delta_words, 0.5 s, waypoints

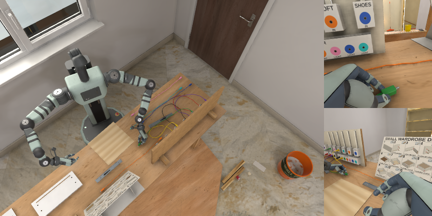R -544 1691 513, 44 62 65, 83 -1 -55, 15, tips 12 21 104, 13 59 105, 5 37 62, -8 34 55. L -93 1877 690, -36 74 -57, -85 0 53, 2, tips 13 -28 105, 14 -48 105, 6 -37 62, -8 -34 55. Base. Camera 1892, 4 88 48, 100 -5 0

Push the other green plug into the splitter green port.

R up 1t500500500i500500500m500499500r500500500 L right 38 up 77 away 16 ccw 15 tipleft 10 close 1t501492497i501507498m500500495r500500496 B500500500
